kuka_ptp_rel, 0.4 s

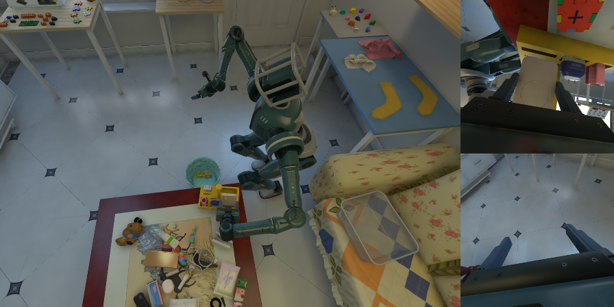R joints -30 130 34 138 68 -86 -58, 410 -332 748, 52 -53 -67, -71 -71 1, 110. L joints 20 77 -27 89 132 -94 78, 349 362 615, -20 -79 -58, 97 -25 1, 73. Torso joints 65. Base. Camera 448 734 1738, -12 -51 -85, -98 19 3

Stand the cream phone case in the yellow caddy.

L: PTP_REL {A1 -2.11, A2 0.58, A3 -0.43, A4 0.42, A5 0.37, A6 1.38, A7 -1.48}
L: GRIP(58.0)
